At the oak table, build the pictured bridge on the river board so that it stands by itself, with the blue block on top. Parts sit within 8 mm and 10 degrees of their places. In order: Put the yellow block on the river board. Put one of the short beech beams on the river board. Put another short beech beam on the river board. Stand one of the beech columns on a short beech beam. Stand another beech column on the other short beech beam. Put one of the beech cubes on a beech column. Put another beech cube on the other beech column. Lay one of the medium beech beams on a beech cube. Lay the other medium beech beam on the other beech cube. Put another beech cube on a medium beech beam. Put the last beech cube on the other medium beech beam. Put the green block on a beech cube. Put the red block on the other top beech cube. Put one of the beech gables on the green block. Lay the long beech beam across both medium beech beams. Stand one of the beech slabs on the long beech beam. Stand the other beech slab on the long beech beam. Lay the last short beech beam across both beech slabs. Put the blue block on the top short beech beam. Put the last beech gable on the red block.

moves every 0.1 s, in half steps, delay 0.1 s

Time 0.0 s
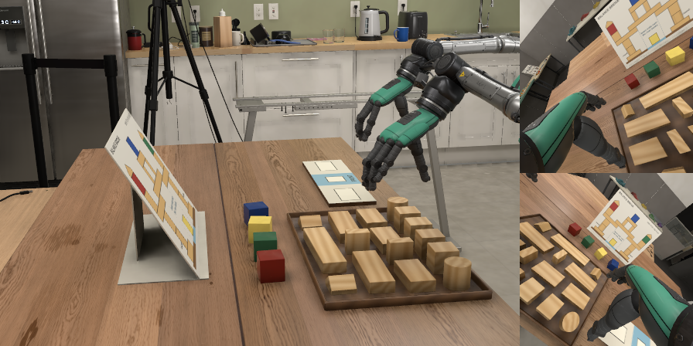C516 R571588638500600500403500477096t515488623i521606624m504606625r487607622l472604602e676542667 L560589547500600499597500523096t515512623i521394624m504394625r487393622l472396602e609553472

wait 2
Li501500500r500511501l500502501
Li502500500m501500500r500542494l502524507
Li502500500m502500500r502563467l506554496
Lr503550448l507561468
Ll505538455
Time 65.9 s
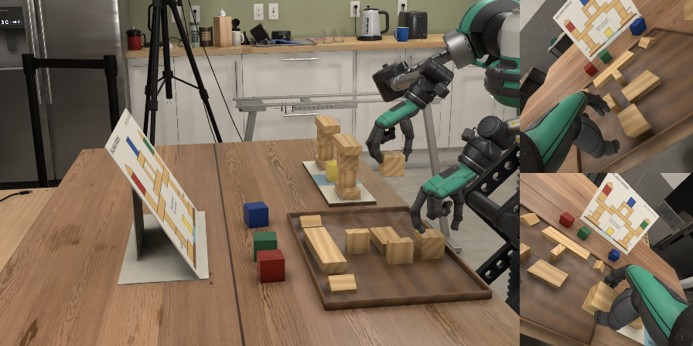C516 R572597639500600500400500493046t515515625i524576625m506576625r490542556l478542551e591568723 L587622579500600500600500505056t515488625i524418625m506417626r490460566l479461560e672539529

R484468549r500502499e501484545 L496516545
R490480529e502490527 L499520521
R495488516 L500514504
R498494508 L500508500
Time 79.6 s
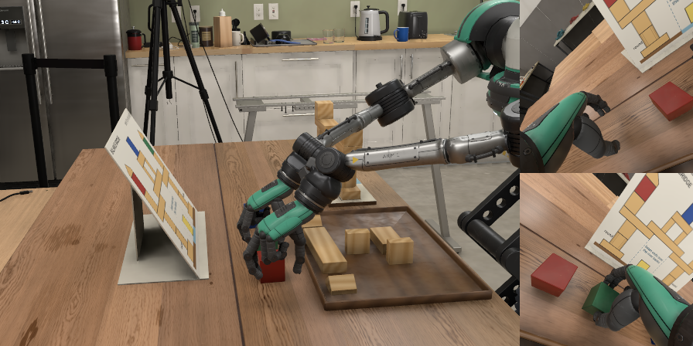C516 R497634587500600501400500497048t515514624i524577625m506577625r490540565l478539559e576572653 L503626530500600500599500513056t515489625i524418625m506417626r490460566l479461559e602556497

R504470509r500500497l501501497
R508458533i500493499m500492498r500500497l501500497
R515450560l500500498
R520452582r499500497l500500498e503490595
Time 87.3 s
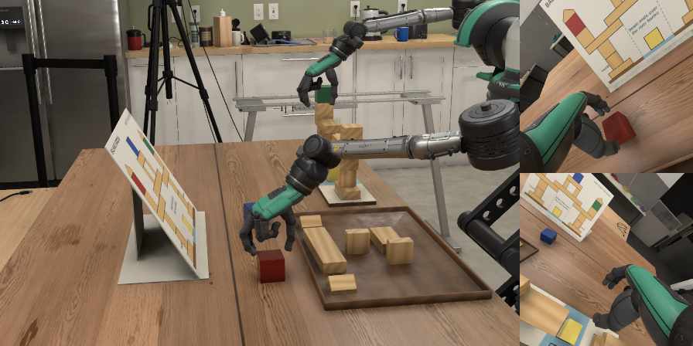C516 R537583712500600501401500488056t515511624i524582625m507582625r490540566l479539560e643522729 L500627561500600499599500513056t515489625i524418625m506417626r490460566l479461559e592561513

R486530398
R486530396499498502500
R486532396
R486532398
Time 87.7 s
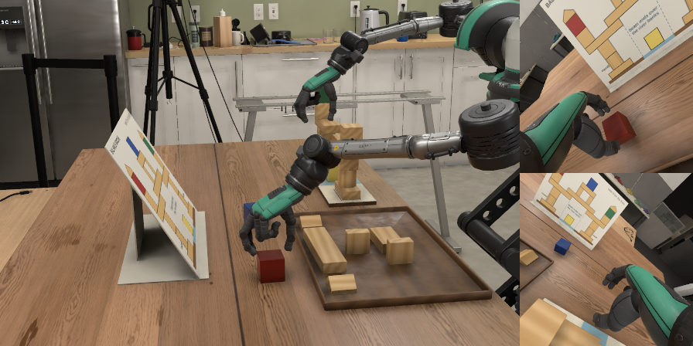C516 R533589689500600500401500488056t515511624i524582625m507582625r490540566l479539560e633529730 L500627561500600499599500513056t515489625i524418625m506417626r490460566l479461559e591561513

R486532398
R486530398500498500500
R486530396
R486532396e425566469
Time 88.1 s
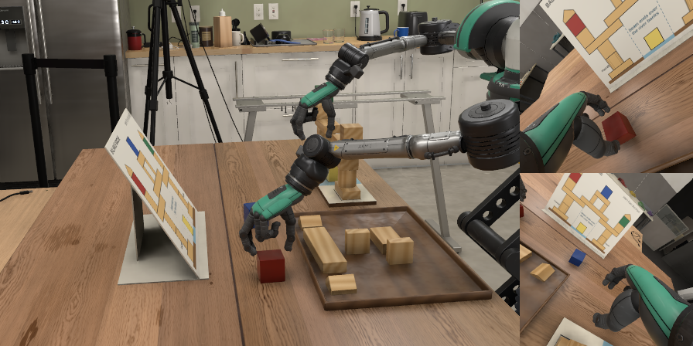C516 R530597664500600500401500487056t515511624i524582625m507582625r490540566l479539560e618543727 L500627561500600499599500513056t515489625i524418625m506417626r490460566l479461559e591561513

R487532397
R486532398
R488538399
R488546404
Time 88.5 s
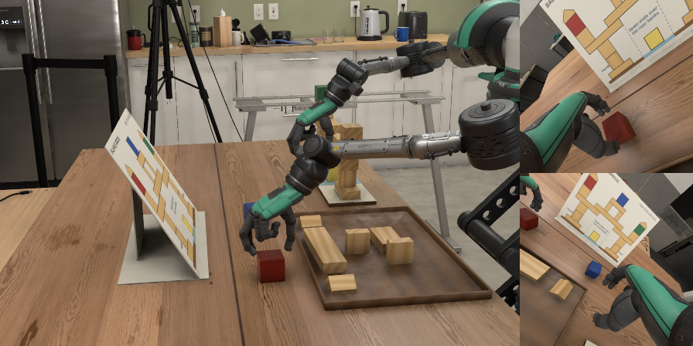C516 R526605642500600501401500487056t515511624i524582625m507582625r490540566l479539560e602557717 L500628561500600499599500513056t515489625i524418625m506417626r490460566l479461559e592561513

R487556413
R491572434
R495582457
R500576481
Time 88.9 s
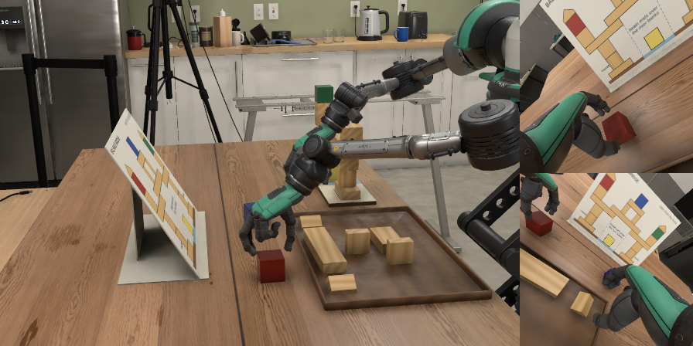C516 R524619630500600501401501487056t515511624i524582625m507582625r490540566l479539560e595568706 L500628561500600499599500513056t515489625i524418625m506417626r490460566l479461559e592561513

R502562497
R502540501e504506498
R501522503
R499508502
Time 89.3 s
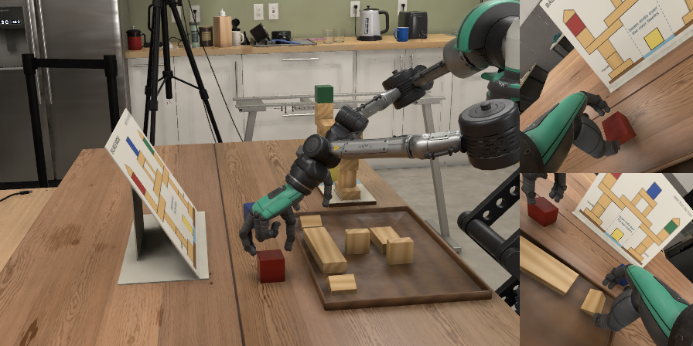C516 R524628629500600501401500486056t515511624i524582625m507582625r490540566l479539560e596571704 L500627561500600499599500513056t515489625i524418625m506417626r490460566l479461559e592561513

R502506501
hold
hold
hold
R501512503 L501508503
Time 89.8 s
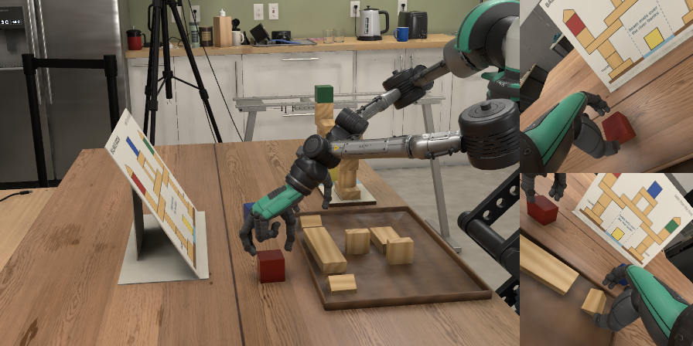C516 R524629629500600501401500486056t515511624i524582625m507582625r490540566l479539560e596571704 L500628561500600499599500513056t515489625i524418625m506417626r490460566l479461559e592561513

R500526504500498500500 L500518504498500499500
R501534503 L501524503
R500532500500500500500t500503500i500497500m500497500 L501524503t500497500i500503500m500503500
R500524500t500505500i500495500m500495500 L502520501t500495500i500505500m500506500
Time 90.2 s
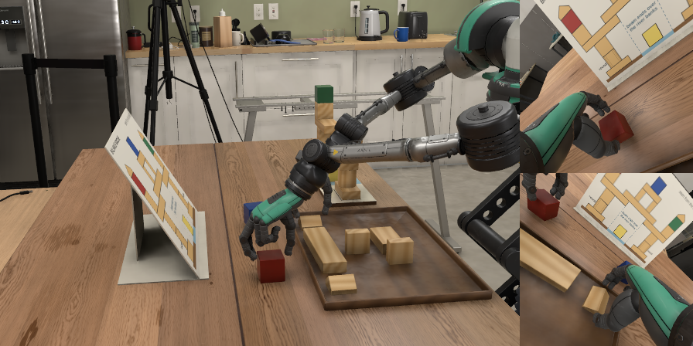C516 R524635630500600501401500486056t515511624i524582625m507582625r490540566l479539560e597573703 L500631562501600499599499513056t515489625i524418625m506417626r490460566l479461559e591563515

R500514500t500505500i500495500m500495500 L500512500i500505500
Rt500505500i500495500m500495500 Lt500496500i500505500m500506500
Rt500502500i500499500m500499500 Lt500498500i500501500m500502500
Rt500508499i499497500m500497499r500500498l500500499 Lt501492499i500503500m500503499r500500499l500499499
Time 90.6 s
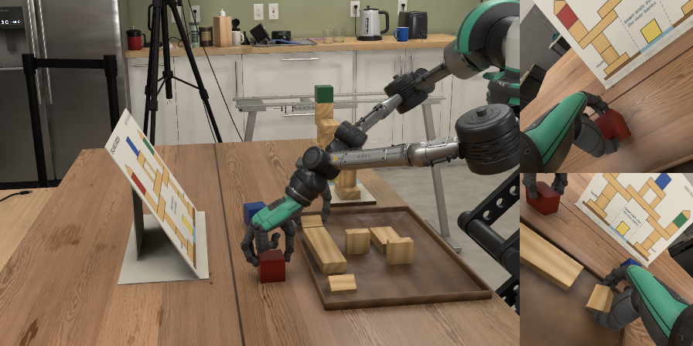C516 R524638630500600501401500486048t515514624i524577625m507578626r490540566l479539560e597574703 L500634562501600499599500513048t515486625i524423626m506423626r490460566l479461559e591563516

R501498498t501514498i499495499m500495498r500500497l500500497 Lt501486498i499505499m500505498r500500497l501499497
R500486500t501515498i499493499m500494498l501500497 L503488499t501485498i499506499m500507498
R501470503t501515498i499492499m500492498r500500497 L504472500t501485498i499508499m500509498r500500497l501499498
R504446512r500500497l501501498 L515450507r500500497l500500498e502476478
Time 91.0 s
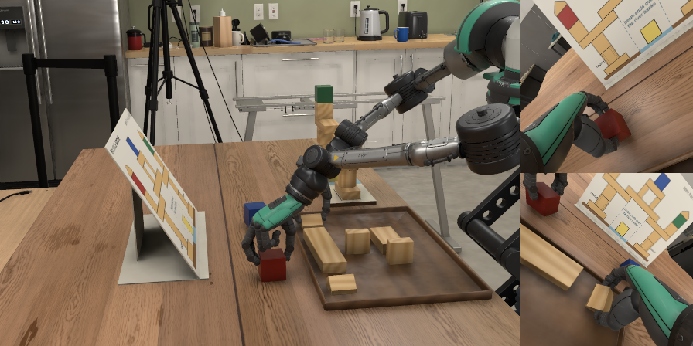C516 R525633630500600501401500486046t515516624i523577625m507577625r490540562l479539557e597573704 L501630562501600499599499513046t515484624i523423625m506423625r490460562l479460556e592562514

R511426525l500500498 L532434517l500500498e506470471
R516418543r500500497l500500498 L548428524r500500497l500500498e511474467
R522416557l500500498 L562430533e512478468
R526422565501502498500m499493499r500501497l500501498 L570432535500502500500t500484498r500499497l500499498e512480472
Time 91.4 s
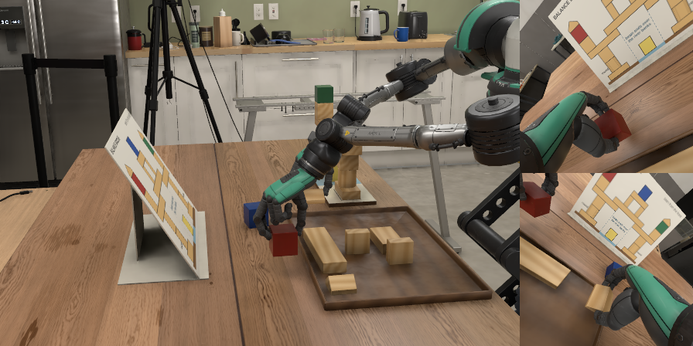C516 R528616640500600501401500486046t515516624i523577625m507577625r490540559l479540554e601564713 L512616567500600499599500513046t515485624i523423625m507424625r490460559l479460554e593557508

R524420566 L570432535e510478476
R524420566r500501498l500501498 L570432535e506478483
R526422565501502498500 L570436535499502497500r499499498l500499498e503480488
R525420567 L570432535e501478491
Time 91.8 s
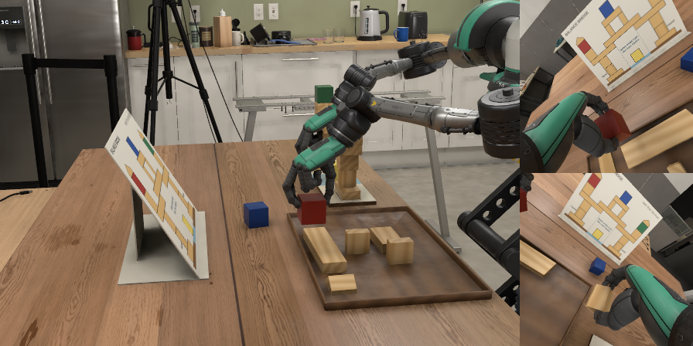C516 R534599654500600501401500488046t515516624i523577625m506577625r490541557l478541552e611551723 L527601574500600499599501511046t515484625i523423625m507424625r490459557l478459551e595553503

R525422567498502499500i500492499r499501499l500501499 L570434535501502498500e498478496
R525422567498502499500 L570434535r500498499
R525422567 L570434535499502497500
R525422567501502498500r500502499 L569434537
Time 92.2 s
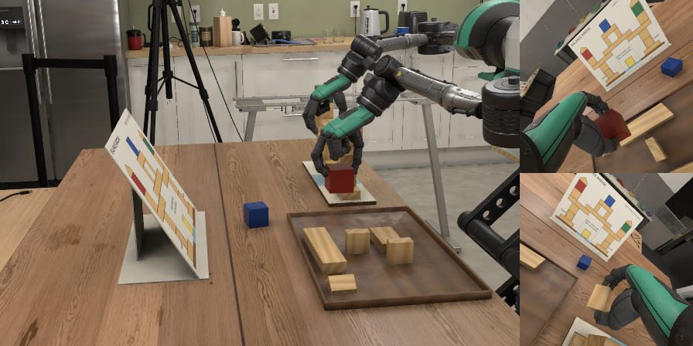C516 R539582669500600500401500489046t515516624i524577625m506577625r490542556l478542551e625535729 L542587582500600499599500510046t515484625i523423625m507424625r490457555l478458550e595548503

R523424563 L565438535498502499500
R518438551 L553448528
R514454539 L541460520
R508470526 L527476514
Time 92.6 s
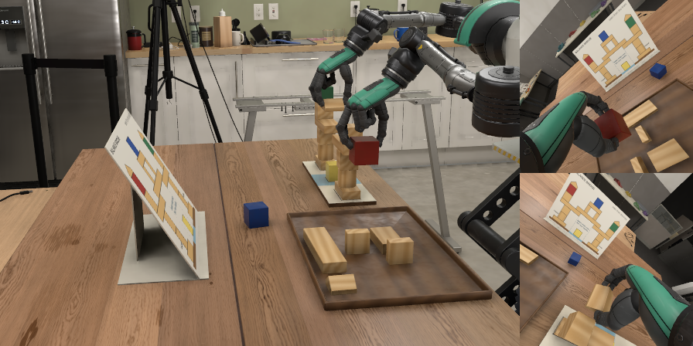C516 R544570679500600500401500490046t515516624i524577625m506577625r490543555l478542551e637526730 L553577587499600498600501510046t515484625i524423625m507424625r490457555l478458550e592545506

R503484514 L514486508e494488506
R500492507 L507492504
hold
R502498501
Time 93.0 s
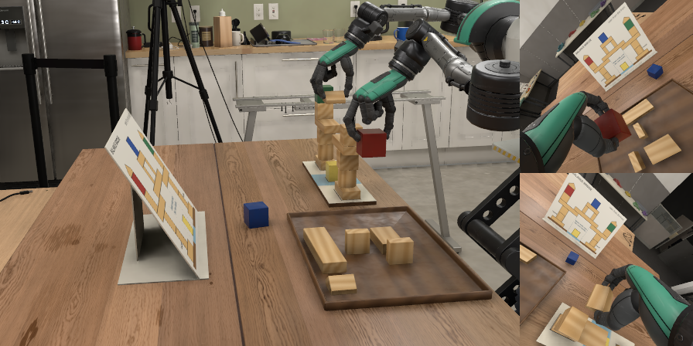C516 R544569680500600500401500490046t515516624i524577625m506577625r490543555l478542551e639525730 L554576588500600498600500510046t515484625i524423625m507424625r490457555l478458550e591543507

hold
hold
L502498501
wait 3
B500497500
B499491500
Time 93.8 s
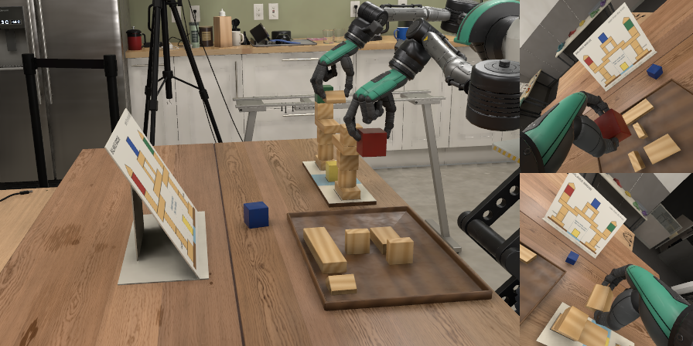C516 R544569680500600501401500490046t515516624i524577625m506577625r490543555l478542551e639525730 L554576588500600499600500510046t515484625i524423625m507424625r490457555l478458550e591543507

B498484500
B497477500
L501498505 B496471500
Lt502484497i500507499m499507498 B496465500
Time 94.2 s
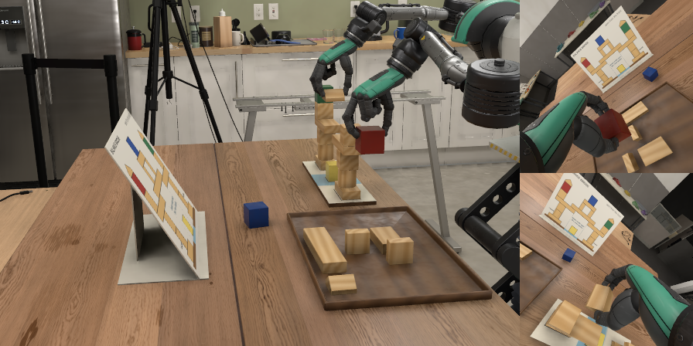C516 R544569690500600501401500490046t515516624i524577625m506577625r490543555l478542551e639525740 L555576597500600499600500510046t515484625i524423625m507424625r490457555l478458550e591543517

B496460500
B495456500
Rt500515498 B494453500
B493450500
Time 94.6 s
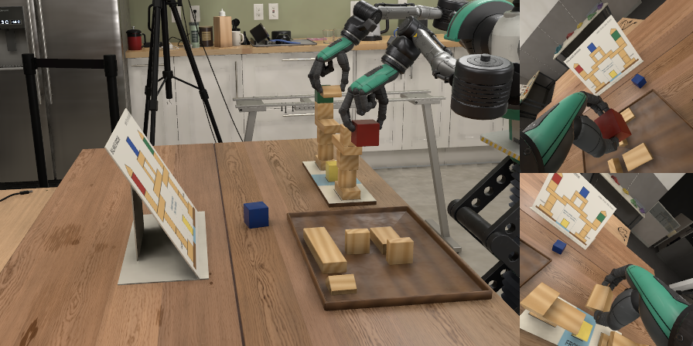C516 R544569708500600500401500490046t515516624i524577625m506577625r490543555l478542551e639525759 L555576616500600499600500510046t516484624i524423625m506423625r490457555l478458550e591543535

B493447500
B493446499
B494446499
B494447500
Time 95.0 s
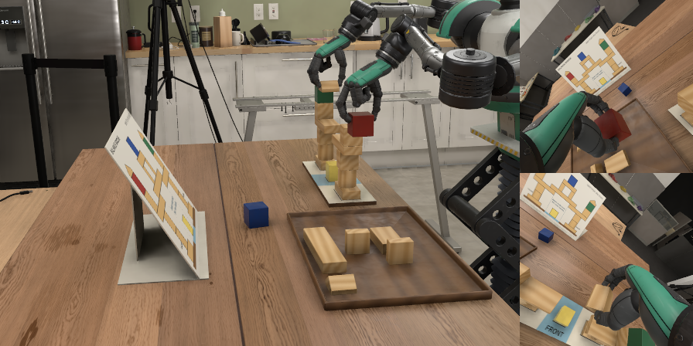C516 R545569735500600500400500490046t514516624i524577625m506577625r490543555l478542551e640525782 L555576643500600498600500509046t516484624i524423625m506423625r490457555l478458550e592543559

B494448500
B494450500
B494454500
Lt500485498 B494458500
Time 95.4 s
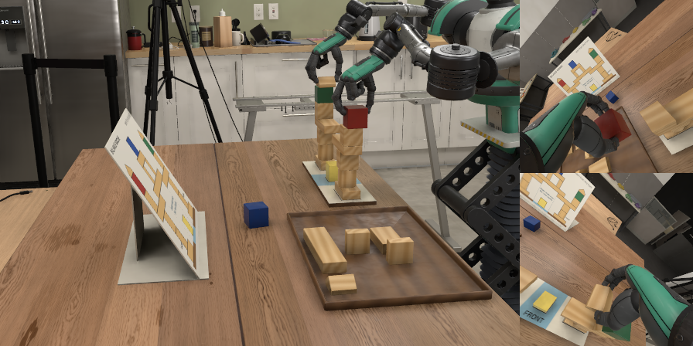C516 R545569754500600500401500490046t514516624i524577625m506577625r490543555l478542551e640525803 L556576662500600498600500510046t516484624i524423625m506423625r490457555l478458550e592543580

B495463500
B496468500
B497474499
B498481500
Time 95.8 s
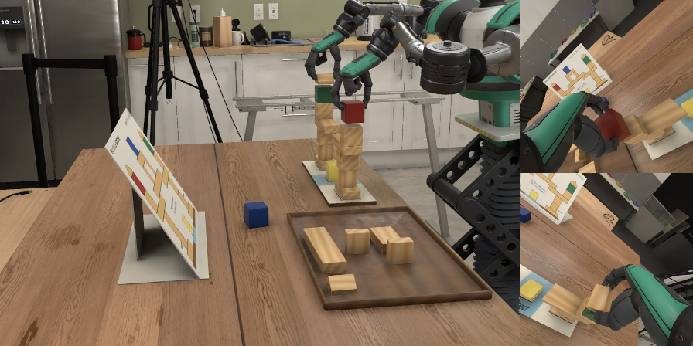C516 R546569769500600500400500490046t514516624i524577625m506577625r490543555l478542551e641525818 L556576676500600498600500509046t515484624i524423625m506423625r490457555l478458550e592543595

B499488500
B499494500
hold
hold
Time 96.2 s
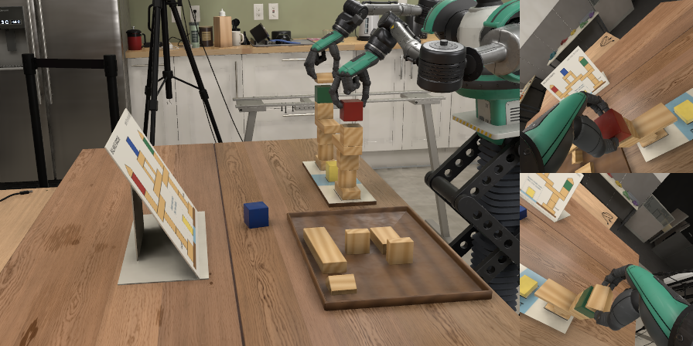C516 R546569771500600500400500490046t514516624i524577625m506577625r490543555l478542551e641525821 L556576679500600498600500509046t515484624i524423625m506423625r490457555l478458550e592543598

hold
hold
R500504500 L500506500
R500510496499502502500 L499512497503500499500
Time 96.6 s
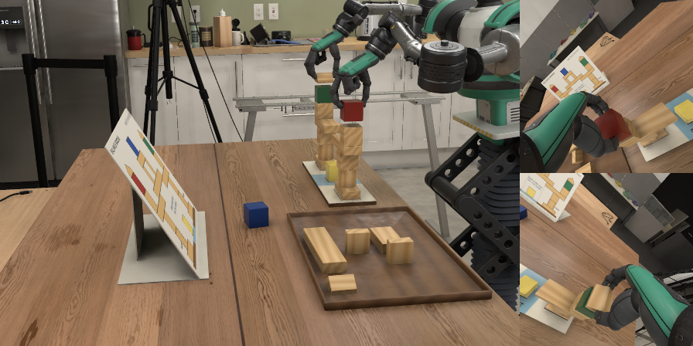C516 R546569771500600500400500490046t514516624i524577625m506577625r490543555l478542551e641525821 L556577679500600498600500509046t515484624i524423625m506423625r490457555l478458550e592544598

R501512494 L498516496
R500512496500502500500t501511499i499494500m500495499 L499516497t500488498i499506499m500506499
R501510498t500504500i500498500m500498500 L500512500t500496500i500502500m500502500
R500506500t500499500i500501500m500501500 L500506500t500501500i500499500m500499500
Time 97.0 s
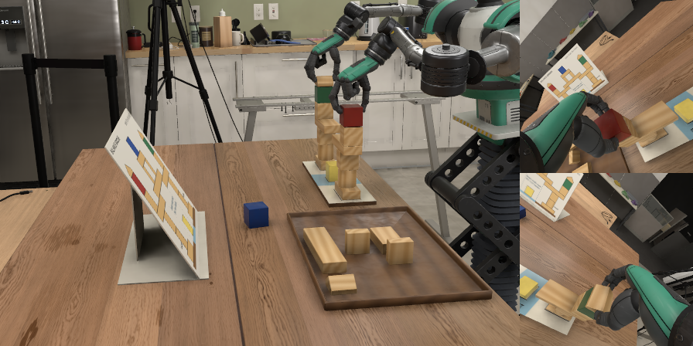C516 R546572770500600500400500491047t514515624i524577626m506577625r490543555l478542551e641525821 L556580678500600500600500509047t515485624i524423625m506423626r490457555l478458550e593546597

Rt500499500m500501500 Lt500501500i500498500m500499500
Rt500499500i500502500m500502500 Lt500501500i500498500m500498500
R500498500t500498500i500503500m500503500 L500498500t500502500i500497500m500497500
R500494500t500496500i500504500m500504500 L500494500t500504500i500496500m500496500
R500486500t500497500r500499501l500499501 L500478500i500497500
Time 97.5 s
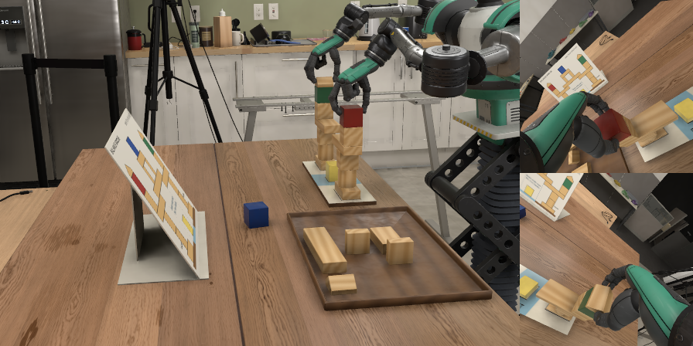C516 R546572770500600500400500491052t514513625i524580626m506580626r490543555l478542551e641525821 L556580678500600500600500509052t515487624i524420626m506420626r490457555l478458550e593545597

R502480501m500501500r500499502 L501462498t500501500r500501502l500501501
R502470501t501500500r500498506l501498505 L498454485r500502506l501502505
R501464505r500499504l501499503 L492462467r500502504l500502504
R504466512r500499507l501499506 L484486441r500501506l501501506
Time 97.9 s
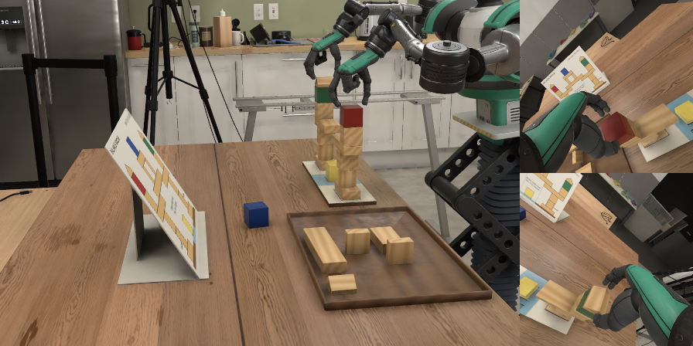C516 R546566771500600500400500491057t515511625i524582626m506582626r490541560l478540555e641525821 L555571675500600500600500509056t515489624i524418625m506418626r490459560l478460554e594542595

R506472520r500499505 L479512422r500501505
R512484531r500499504l500499504 L476534411500498500500r500501505l501500504e564508436
R516496543 L476546408r500500502l500500502e571508440
R517508553t500501500r500500501 L476550411r500500501e571510447
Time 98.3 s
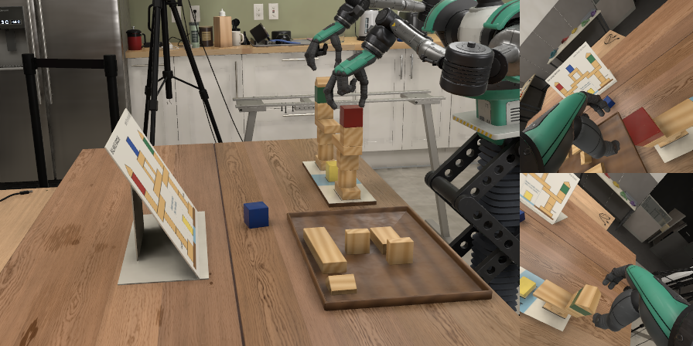C516 R548562776500600500400500491057t515511625i524582626m506582626r490540565l478539559e648521820 L550576659501600500599499510056t515489624i524418625m506418626r490460565l479461559e607544581

R519516558 L478552412e572508455
R519524558 L478556412500498500500
R520526556 L476554411
R518530555501498498500 L476554411
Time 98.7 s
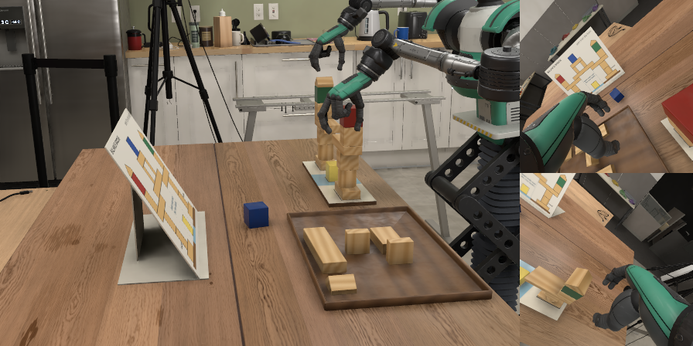C516 R553567790500600500400500491056t515511625i524582626m506582626r490540566l478539560e658517818 L544589638501600500599499511056t515489624i524418625m506418626r490460566l479461559e622546573

R518530555 L476552411499498502500
R518530555 L475552413
R519532554 L475554413
R517536553 L476554411
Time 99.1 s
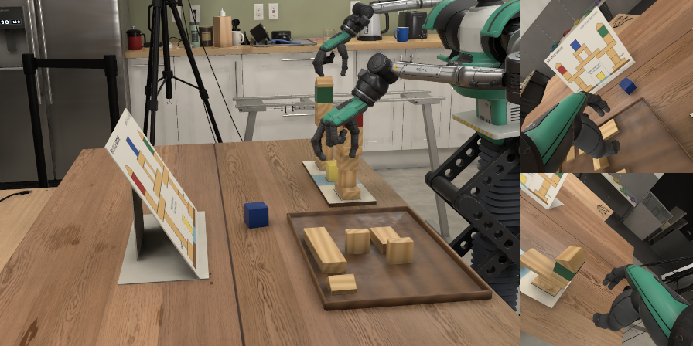C516 R557574802500600500400500490056t515511625i524582626m506582626r490540566l478539560e664516816 L539601619501600499599499511056t515489624i524418625m506418626r490460566l479461559e631546569

R517538550 L476552411499498502500
R516540547 L475554413
R514544543 L476556416
R512546535 L478558417
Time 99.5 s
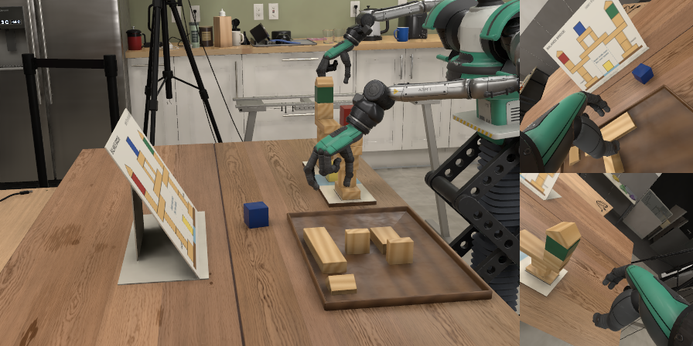C516 R560582811501600500400501490056t515511625i524582626m506582626r490540566l478539560e666517815 L534612602501600499599499512056t515489624i524418625m506418626r490460566l479461559e634548569

R509542524 L481558423e492504502
R505536515 L485556444e491508504
R504528509 L488546465e490512505
R501522505 L496534484500498500500
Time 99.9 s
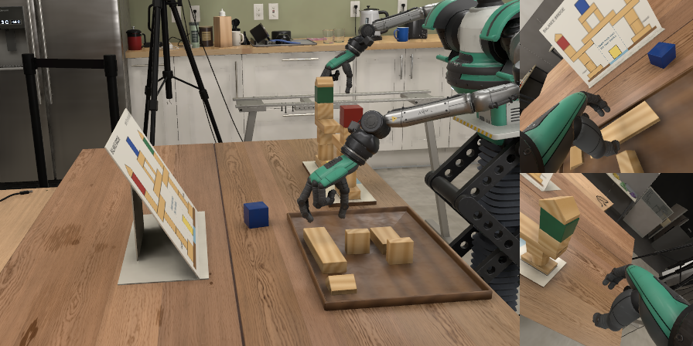C516 R562591816501600500400501490056t515511625i524582626m506582626r490540566l478539560e666518815 L530625587501600499599499512056t515489624i524418625m506418626r490460566l479461559e632550570

R501516503 L500518496
L502510501
R500504500
hold
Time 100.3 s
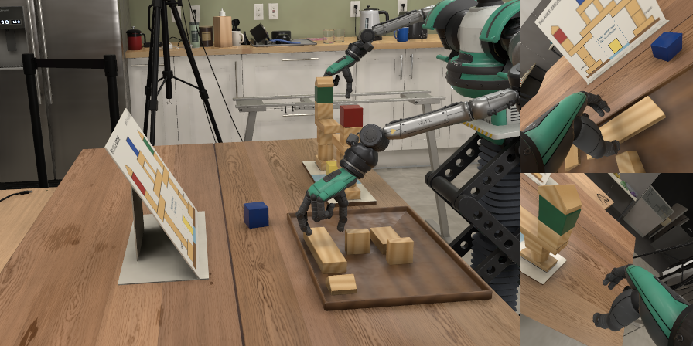C516 R562593816501600500400501490056t515511625i524582626m506582626r490540566l478539560e665518816 L530628587501600499599499513056t515489624i524418625m506418626r490460566l479461559e632550570

L500500500
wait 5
R502500501 L499498502
hold
hold
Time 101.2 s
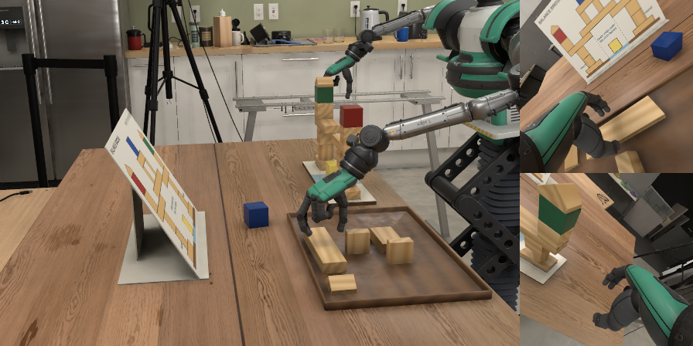C516 R562594816501600500400501490056t515511625i524582626m506582626r490540566l478539560e665518816 L529628587501600499599499513056t515489624i524418625m506418626r490460566l479461559e631551570

hold
L501516503
L500530504
L501538503
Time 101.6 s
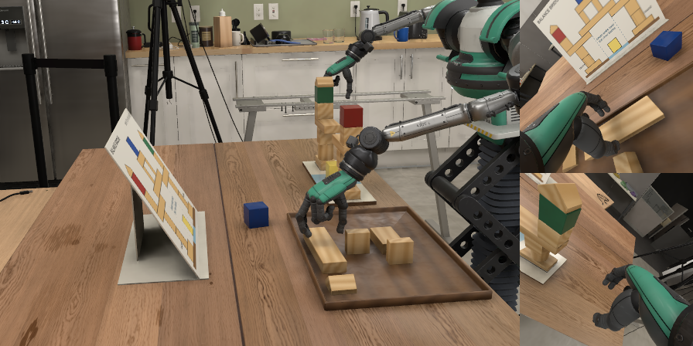C516 R562594816501600500400501490056t515511625i524582626m506582626r490540566l478539560e665518816 L529631588501600499599499513056t515489624i524418625m506418626r490460566l479461559e631552571

L500538500t500497500i500503500m500503500
L500528500t500495500i500505500m500505500
L501516498i500505500m500505500
Lt500496500i500505500m500505500
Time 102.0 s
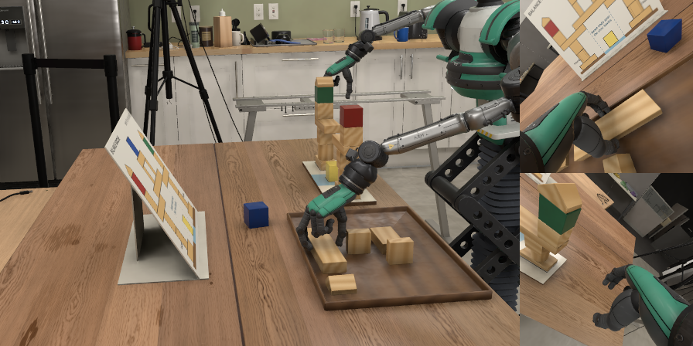C516 R562594816501600500400501490056t515511625i524582626m506582626r490540566l478539560e665518816 L529637588501600499599499513049t515486625i524422626m506422626r490460566l479461559e629554572

Lt501500500i500501500m500501500
L500500500t501494499i500502499m500503499
L500498500t501488498i499505499m500505498r500500497l500500498
L500486500t501485498i499507499m500507498l501500497
L500466500r500500497
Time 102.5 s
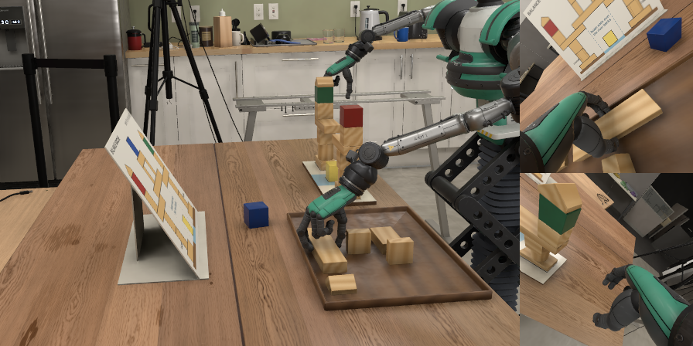C516 R562594816501600501400501490056t515511625i524582626m506582626r490540566l478539560e665518816 L530637587501600499599499513046t515484624i524423625m506423625r490460563l479461557e630554571

L499438502t501485498i499508499m500508498r500500497l501499498
L500416507r500500497l500500498
L505406526502502501500t500486498r500500497l500500498
L509408547r500500497l500500498
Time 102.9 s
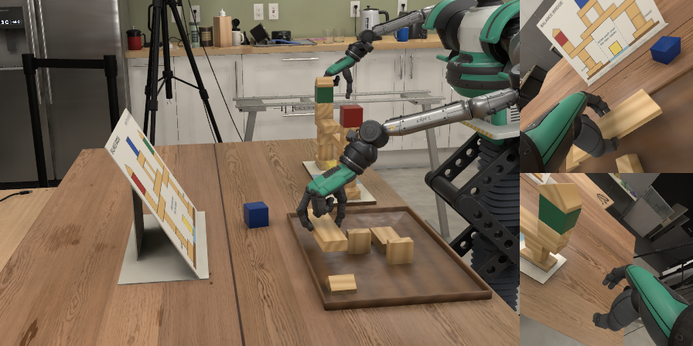C516 R562594816501600501400501490056t515511625i524582626m506582626r490540566l478539560e665518816 L530621590500600500599500513046t515484624i523423625m506423625r490460560l479460555e633549569

L509418566
L510426576r500499498l500499498
L512434584e485486502
L512438589
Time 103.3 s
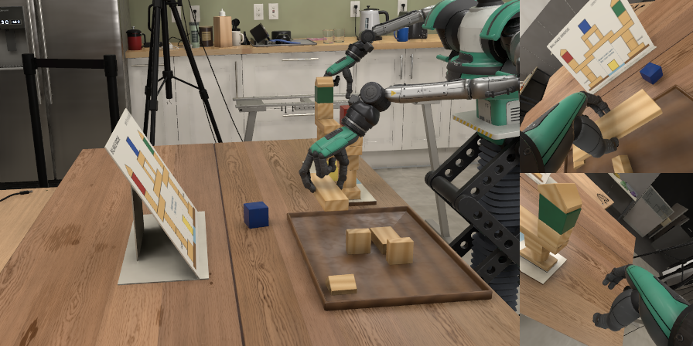C516 R562594816501600501400501490056t515511625i524582626m506582626r490540566l478539560e665518816 L532605605500600500599500512046t515484624i523423625m506423625r490459558l479459552e633546569

L513440592i500507499r499499499l500499499
L514442590
L514442590
L514442590r500499499l500500499
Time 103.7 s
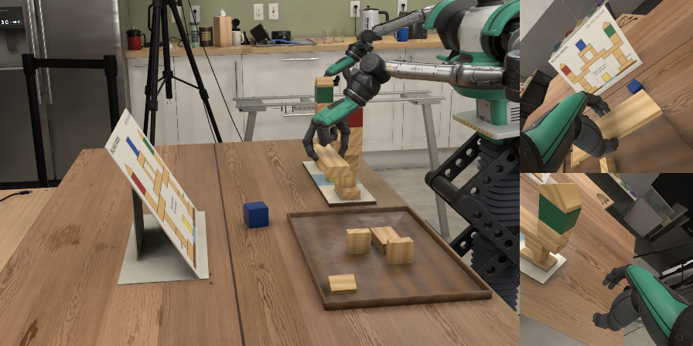C516 R562594816501600501400501490056t515511625i524582626m506582626r490540566l478539560e665518816 L536590627500600500599500512046t515484624i524423625m506423625r490458557l478458552e625545571

L513442592
L513442592500502500500e441490528
L514442590e437484535
L514442590499502497500e434484540
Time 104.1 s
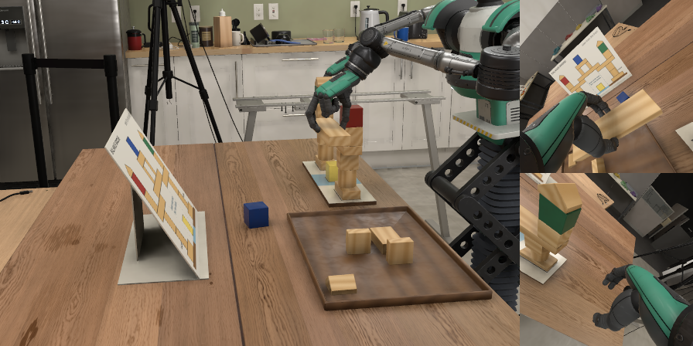C516 R562594816501600501400501490056t515511625i524582626m506582626r490540566l478539560e665518816 L539578647500600499599501512046t515484624i524423625m506423625r490458556l478458551e613544577

L514442590e432484548
L515442591500502500500e433482553
L514442590e436478560
L513444592e437474570
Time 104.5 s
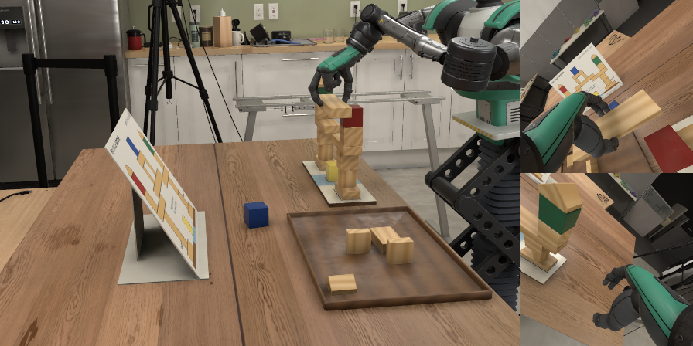C516 R562594816501600501400501490056t515511625i524582626m506582626r490540566l478539560e665518816 L542568664500600499599500511046t515484624i524423625m506423625r490458556l478458551e599540589

L515452595e440470576
L516464598
L515478603500502500500
L516490605e459464583
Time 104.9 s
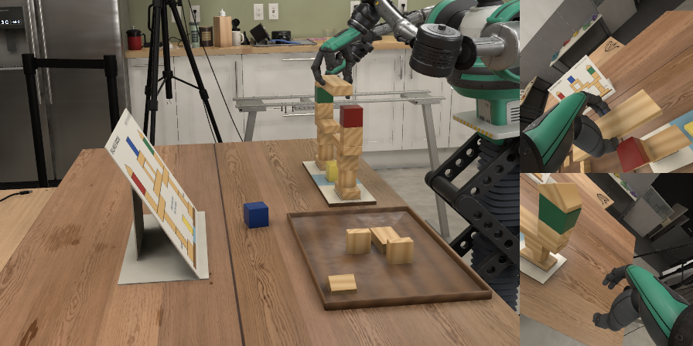C516 R562594816501600501400501490056t515511625i524582626m506582626r490540566l478539560e665518816 L545560685500600499599500510046t515484624i524423625m506423625r490458556l478458551e587535606

L517508604e469462579
L516522601e474482582
L516538598503502499500e480484579
R500500500 L514550593e486490578
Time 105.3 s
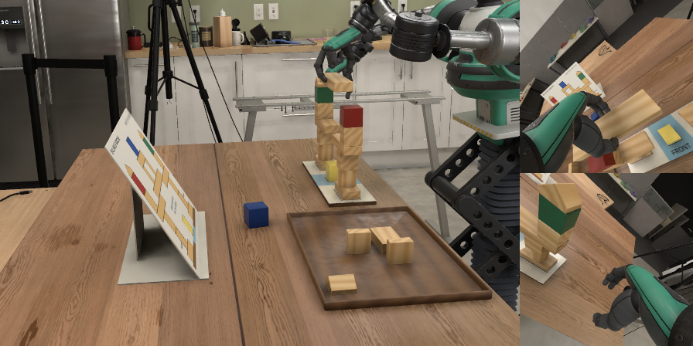C516 R562594816501600501400501490056t515511625i524582626m506582626r490540566l478539560e665518816 L549566709500600499600500509046t515484624i524423625m506423625r490458556l478458551e581528625

L513560583
L511568574
L508582556
L504588535
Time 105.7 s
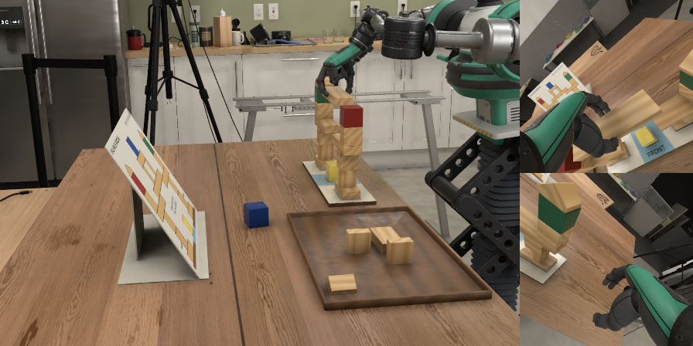C516 R562594817501600500400501490056t515511625i524582626m506582626r490540566l478539560e665518816 L551580723500600499600500509046t515484624i524423625m506423625r490458556l478458551e579533639

L502578515
L501562503
L501538498
L502520497
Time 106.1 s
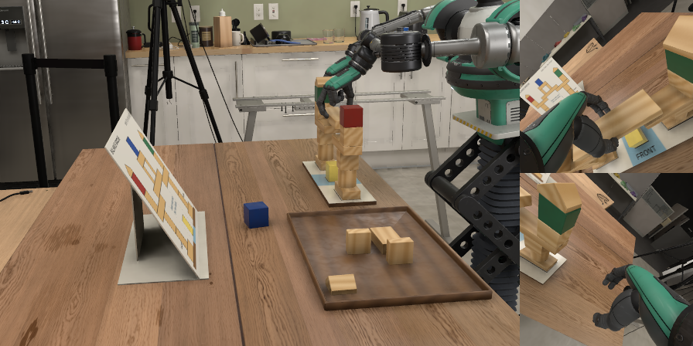C516 R562594816501600501400501490056t515511625i524582626m506582626r490540566l478539560e665518816 L552594725500600500600500509046t515484624i524423625m506423625r490458556l478458551e580540641

L501508498
hold
L500500500
L500500500t502485498r500499500
hold
